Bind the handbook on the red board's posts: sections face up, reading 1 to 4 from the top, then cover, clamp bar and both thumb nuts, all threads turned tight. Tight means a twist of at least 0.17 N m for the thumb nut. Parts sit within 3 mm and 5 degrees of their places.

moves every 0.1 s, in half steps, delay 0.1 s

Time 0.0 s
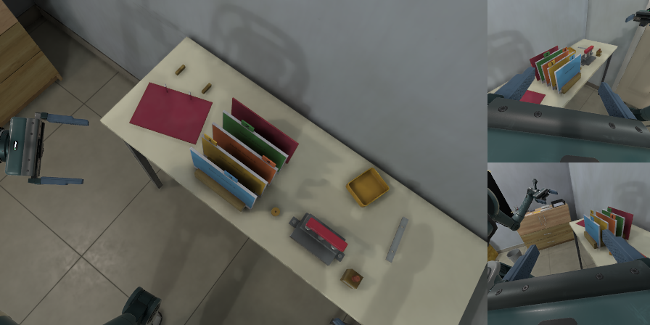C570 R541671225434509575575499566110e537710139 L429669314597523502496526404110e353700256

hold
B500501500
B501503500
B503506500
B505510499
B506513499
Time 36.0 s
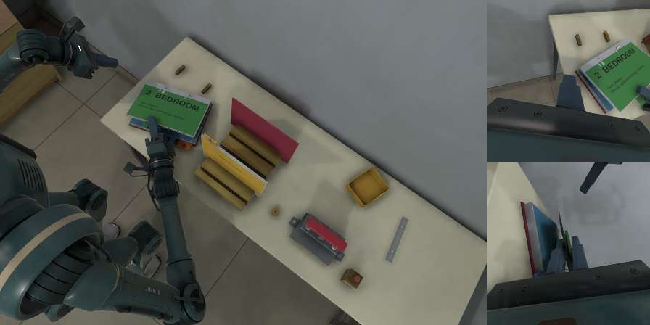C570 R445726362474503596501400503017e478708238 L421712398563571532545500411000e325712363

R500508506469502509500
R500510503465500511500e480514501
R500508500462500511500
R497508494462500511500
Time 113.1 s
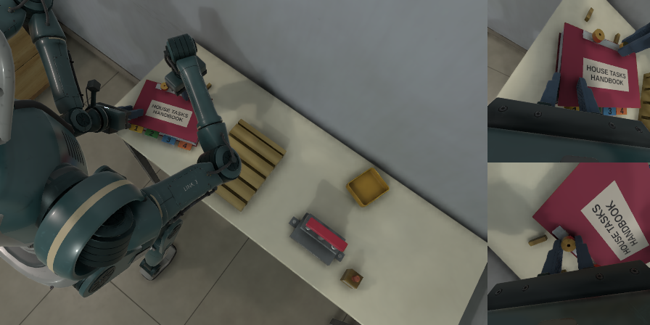C570 R471730385500600500435501424023e497690316 L433732371545571554588474461030e383665407

R500502500500384500500
R500502500500384500500
R503500500500388500500
R501500501501388499500
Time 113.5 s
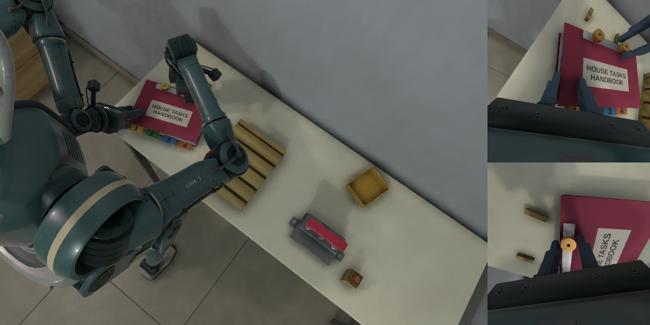C570 R471730385500600500511500401031e501685316 L433732371545571554588474461030e383665407

R501500501501388499500
R500500500500388500500
R501500501500388500500
R501500501500390500500
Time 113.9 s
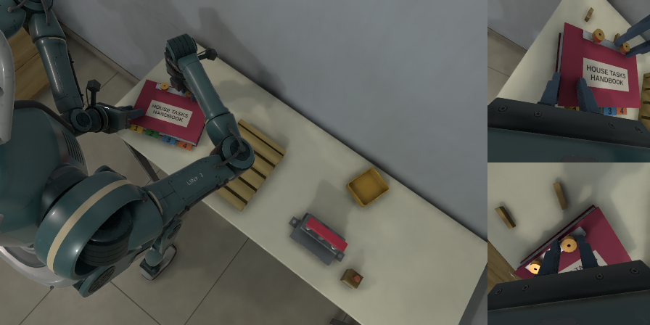C570 R471730385500600500580500440031e504680317 L433732371545571554588474461030e383665407

R500500500500388500500
R500500500500388500500
R499500501501388499500
R500500500500388500500
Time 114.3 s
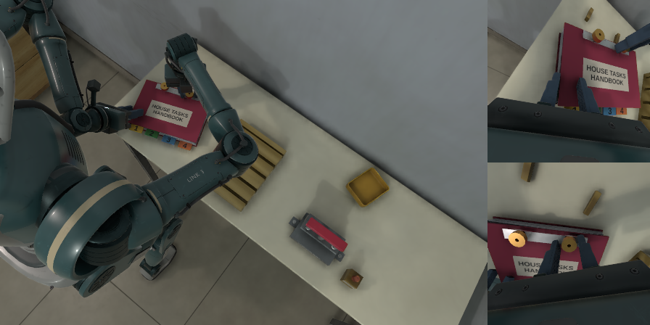C570 R471730385500600500599500517031e505675318 L433732371545571554588474461030e383665407

R500500500500388500500
R501500501500388500500
R501500501500388500500
R500500500500388500500
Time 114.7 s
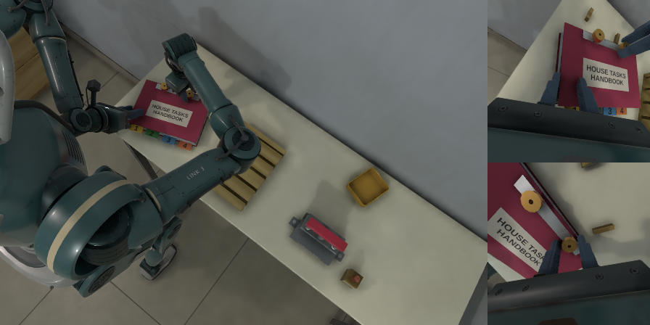C570 R471730385500600500556500583031e507671319 L433732371545571554588474461030e383665407

R500500500500388500500
R500500500500388500500
R501500501500388500500
R501500501500388500500
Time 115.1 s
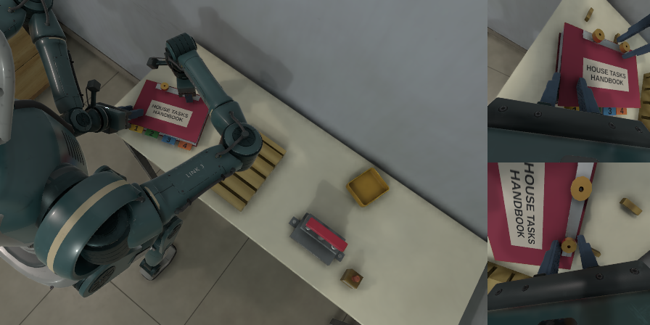C570 R471730385500600500478500597031e507668319 L433732371545571554588474461030e383665407

R500500500500386500500
R500500500500388500500
R500500500500388500500
R500502500500388500500
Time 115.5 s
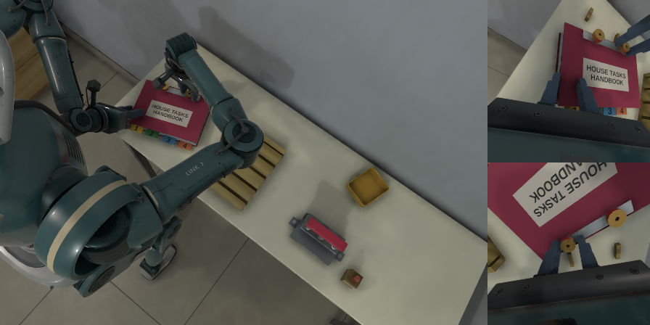C570 R471730385500600500414500551031e508665320 L433732371545571554588474460030e383665407

R500500503501396499500
R501500501500434500500
R500500500500474500500
hold
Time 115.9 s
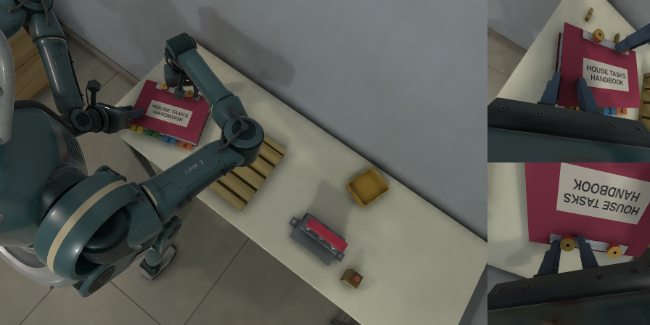C570 R471730385500600500401500485031e508663320 L433732371545571554588474460030e383665407

hold
R501502501500546500489
R501502501500590500500
R500502500499610501500
